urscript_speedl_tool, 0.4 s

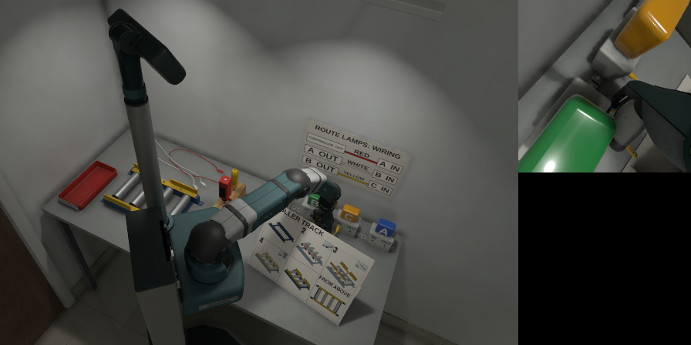R 342 1438 1051, -53 79 30, 67 61 -43, 0, tips 15 35 106, 19 55 108, 7 45 62. Base. Camera 1473, 5 73 68, 100 -7 0

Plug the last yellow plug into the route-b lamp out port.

speedl(in_tool([0.000, 0.000, 0.000, 0.00, 0.00, 0.00]), a=5)
rq_move(221)
set_thumb([0.000, -0.034, 0.005])
set_index([-0.005, 0.039, 0.003])
set_middle([0.000, -0.003, 0.013])
set_base([0.000, 0.000, -0.002])
